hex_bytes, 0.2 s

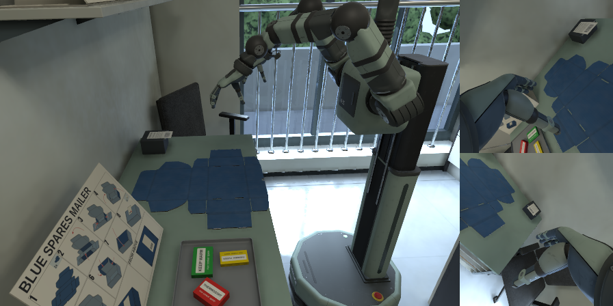R 107 385 1405, 3 100 0, -100 3 -5, 81, tips 13 -10 103, 18 89 104, 3 90 105, -11 90 102. L -13 338 969, 3 100 0, 100 -3 5, 81, tips 13 10 103, 18 -89 104, 3 -89 105, -11 -90 102. Base. Camera 693, -1 48 88, 100 2 0

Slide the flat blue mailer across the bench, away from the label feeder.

9239459968177F97FF0008008008008008008008008008008008008006D47C49EC7E27F580A000800800800800800800800800800800800800800800800
